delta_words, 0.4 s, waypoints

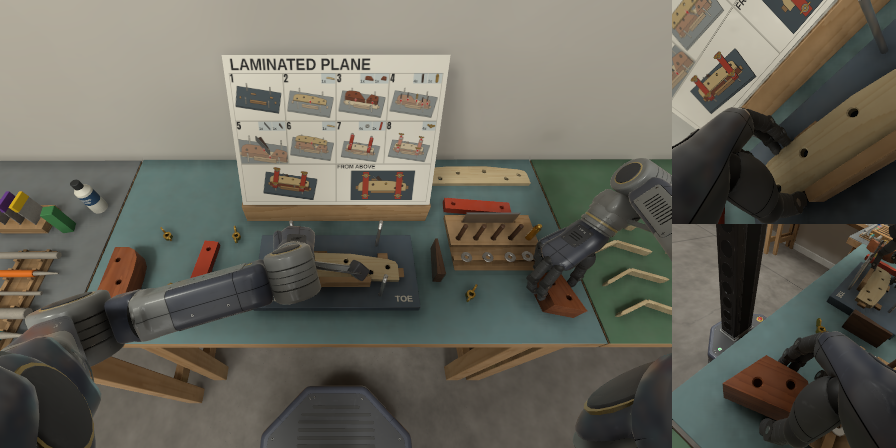R 444 630 252, 9 94 -33, -96 0 -28, 61, tips 15 9 124, 24 85 126, 7 85 125, -10 40 66, -22 39 60. L -74 622 302, -14 99 1, -1 1 -100, 52, tips 14 -12 124, 23 -79 126, 6 -78 125, -10 -42 56, -22 -41 51. Base. Head 0 57. Camera 666, 0 84 54, 100 0 0

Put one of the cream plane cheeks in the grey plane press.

R right 0 open 1t500500500i500500500m500500500r500499500l500500500 L down 10 near 1 tipaway 0 close 15t503468493i499517497m500515496r500501500l500500500 B500500500
